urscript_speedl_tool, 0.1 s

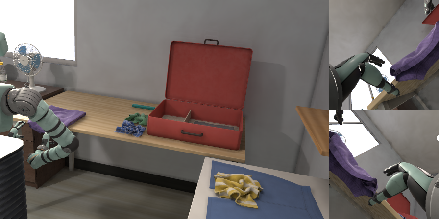R -610 765 1678, 24 13 96, -2 -99 14, 79, tips 13 -6 105, 18 85 106, 3 85 105. L -812 765 1731, 24 13 96, -8 99 -12, 78, tips 13 6 105, 18 -86 105, 3 -85 106. Base. Camera 748, 2 31 95, 100 -8 0

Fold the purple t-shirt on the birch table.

speedl(in_tool([0.000, 0.000, 0.000, 0.00, 0.00, 0.00]), a=5) # right
rq_move(3) # right
set_thumb([0.000, 0.000, 0.000]) # right
set_index([0.000, 0.000, 0.000]) # right
set_middle([0.000, 0.000, 0.000]) # right
speedl(in_tool([0.000, -0.004, 0.001, 0.00, 0.00, 0.00]), a=5) # left
rq_move(3) # left
set_thumb([-0.001, 0.012, -0.002]) # left
set_index([0.000, 0.000, 0.000]) # left
set_middle([0.000, 0.000, 0.000]) # left
set_base([0.000, 0.000, 0.00])
